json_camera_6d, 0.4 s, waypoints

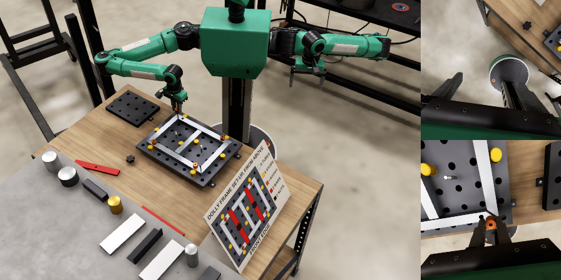R -160 -148 1901, 2 68 73, -80 -42 42, 21. L 400 -232 1668, 2 68 73, -99 -10 13, 110. Base. Camera 1411, -3 -68 -74
{"right": {"position": [-0.160, -0.148, 1.901], "rotation": [-0.595, 0.598, -0.536, -0.803, -0.423, 0.420], "gripper": 0.021}, "left": {"position": [0.400, -0.232, 1.668], "rotation": [-0.161, 0.727, -0.668, -0.987, -0.102, 0.127], "gripper": 0.110}, "base": [0.000, 0.000, 0.000]}

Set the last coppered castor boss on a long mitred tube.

{"right": {"position": [-0.138, -0.136, 1.903], "rotation": [-0.596, 0.598, -0.536, -0.803, -0.420, 0.424], "gripper": 0.000}, "left": {"position": [0.401, -0.233, 1.668], "rotation": [-0.161, 0.726, -0.668, -0.987, -0.102, 0.127], "gripper": 0.110}, "base": [0.000, 0.000, 0.000]}
